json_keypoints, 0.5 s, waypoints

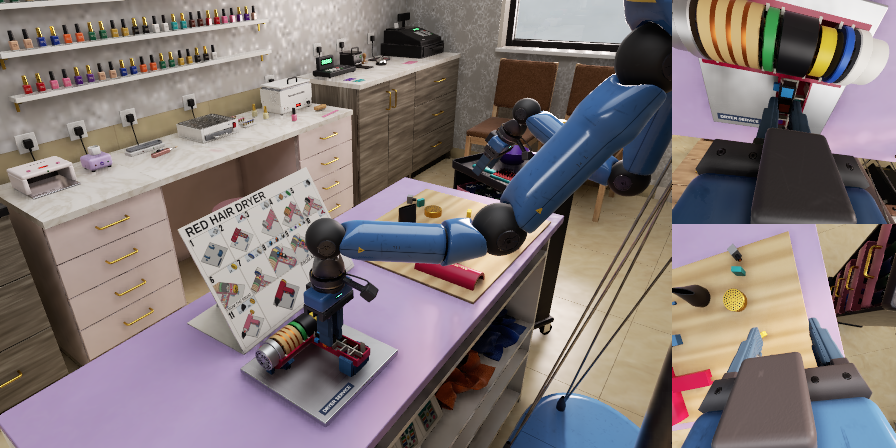R 533 -256 159, 50 -5 -87, -9 -100 0, 68. L 477 580 74, 0 0 -100, 0 -100 0, 19. Base. Camera -42 1165 730, 57 -68 -46, -78 -63 -4
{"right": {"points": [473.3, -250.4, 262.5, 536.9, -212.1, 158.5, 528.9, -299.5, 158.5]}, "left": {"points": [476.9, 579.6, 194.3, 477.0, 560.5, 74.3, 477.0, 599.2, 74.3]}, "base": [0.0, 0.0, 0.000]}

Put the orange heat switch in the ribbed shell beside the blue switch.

{"right": {"points": [473.5, -250.4, 262.6, 537.0, -212.0, 158.6, 528.9, -299.3, 158.4]}, "left": {"points": [476.9, 579.5, 193.2, 477.1, 552.9, 73.1, 476.9, 606.6, 73.2]}, "base": [0.1, 0.0, 0.000]}
